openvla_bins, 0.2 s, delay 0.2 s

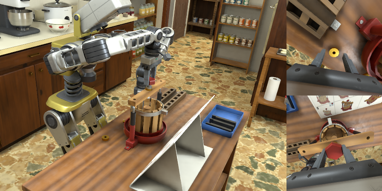R 29 -67 1253, -7 90 44, -50 35 -80, 48. L -11 64 1537, -7 90 44, -9 43 -90, 56. Base. Camera 764, 7 -90 -44

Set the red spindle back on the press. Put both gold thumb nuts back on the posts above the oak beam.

128 131 130 128 128 128 88 128 128 128 128 128 128 129 128 128 128
